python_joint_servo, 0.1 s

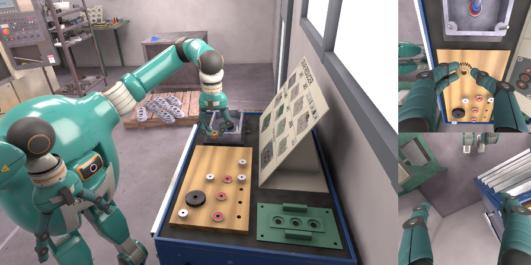R joints 109 68 -55 122 114 -103 -6, 367 -149 1073, 0 0 -100, 0 100 0, 126, tips 0 -75 146, 12 74 147, -12 74 147. L joints 125 101 -90 117 -67 94 65, 393 348 1058, 0 -1 -100, 92 40 0, 19, tips 0 19 145, 12 -18 147, -12 -18 146. Torso joints 438. Base. Camera 842 -281 1534, -54 66 -52, 80 59 -8
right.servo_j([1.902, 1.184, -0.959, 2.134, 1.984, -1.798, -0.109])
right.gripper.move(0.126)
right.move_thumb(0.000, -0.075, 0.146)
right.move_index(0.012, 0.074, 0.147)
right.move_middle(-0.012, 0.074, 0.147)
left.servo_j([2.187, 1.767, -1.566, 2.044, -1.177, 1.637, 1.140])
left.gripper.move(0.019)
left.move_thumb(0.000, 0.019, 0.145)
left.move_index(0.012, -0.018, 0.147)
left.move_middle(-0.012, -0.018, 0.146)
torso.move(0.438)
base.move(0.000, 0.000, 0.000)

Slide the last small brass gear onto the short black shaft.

left.servo_j([2.179, 1.882, -1.535, 1.996, -1.182, 1.722, 0.996])
left.gripper.move(0.004)
left.move_thumb(0.000, 0.009, 0.142)
left.move_index(0.012, -0.009, 0.144)
left.move_middle(-0.012, -0.011, 0.144)
